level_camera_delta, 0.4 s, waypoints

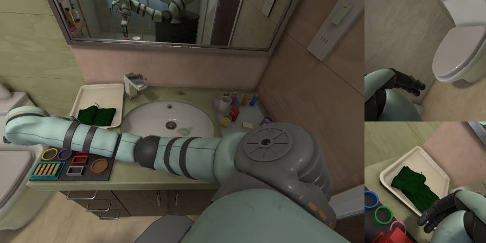R -348 481 333, 1 100 1, -6 -1 100, 26, tips 12 20 105, 18 59 106, 3 59 106. L -484 462 -68, 0 100 0, 97 0 -24, 81, tips 13 10 103, 18 -89 104, 3 -90 105. Base. Head -46 45. Camera 600, 5 75 66, 100 -7 0

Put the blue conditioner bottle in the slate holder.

R619475578500471500507t500496500i500503500m500504500 L500500500 B500500500
